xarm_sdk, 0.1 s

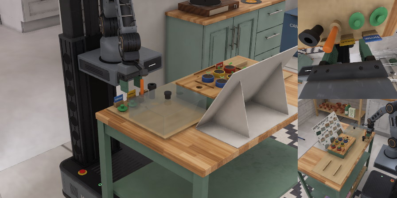R 378 -202 74, -1 0 -100, 0 -100 0, 60. Camera 1665 -1309 833, -66 62 -43, 69 73 -1
arm.set_servo_cartesian([378.2, -201.9, 74.0, 179.9, 0.3, 0.2])
arm.set_gripper_position(543)

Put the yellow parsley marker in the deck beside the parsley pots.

arm.set_servo_cartesian([379.1, -201.9, 61.9, 179.8, 0.4, 0.2])
